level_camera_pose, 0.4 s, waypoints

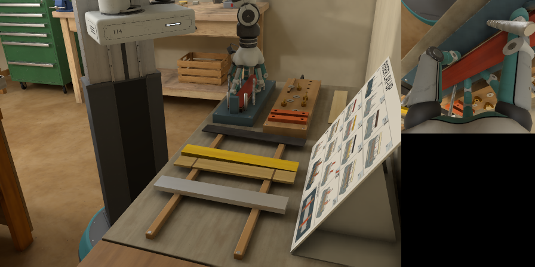R 144 464 1290, 0 100 0, 94 0 -35, 54, tips 0 -37 147, 101 -34 139, 21 27 146, -21 27 146, -101 -33 139. Camera 491, -2 44 90, 100 5 0
R536616572500600500594500465054t500500500i500500500m500500500r500500500l500500500

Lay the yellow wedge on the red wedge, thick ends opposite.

R536616572500600500594500465064t500497500i509498494m504506500r497505500l488496491
